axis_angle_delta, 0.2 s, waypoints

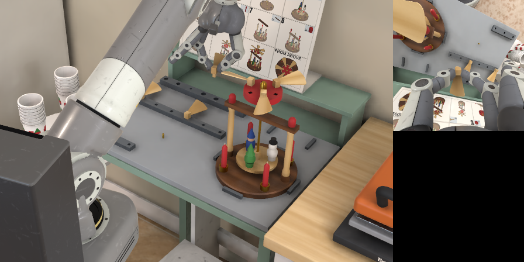R 725 -48 245, -6 9 -99, -3 100 9, 9, tips 0 -18 176, 30 106 172, 0 14 178, -30 101 174. Camera -658 -502 1095, 76 28 -59, 35 -94 2

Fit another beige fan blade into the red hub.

position: -1.5 -4.1 2.7; rotation: -0.02 0.15 0.99 3.6; gripper: 0.0; thumb: 0.0 0.7 -0.3; index: 0.0 0.1 -0.1; middle: 0.0 -1.1 -0.4; ring: 0.0 0.6 -0.4
